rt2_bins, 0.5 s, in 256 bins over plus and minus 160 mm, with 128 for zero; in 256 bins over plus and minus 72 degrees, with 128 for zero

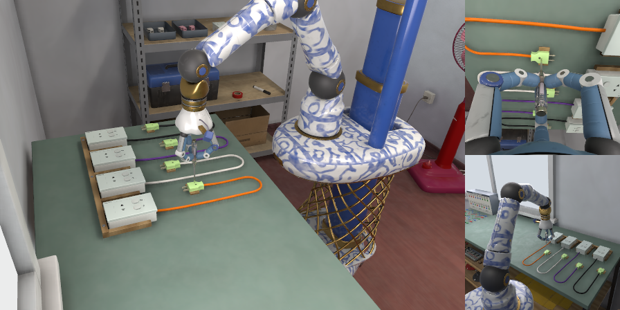R 546 127 106, 0 -2 -100, 89 -46 1, 9, tips 0 -13 132, 9 6 132, -12 4 132. Base. Camera 831 964 686, -36 -76 -54, -92 40 5

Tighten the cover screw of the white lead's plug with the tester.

0 130 128 127 129 128 150 255 128 126 130 130 129 131 126 130 131 128 128 128
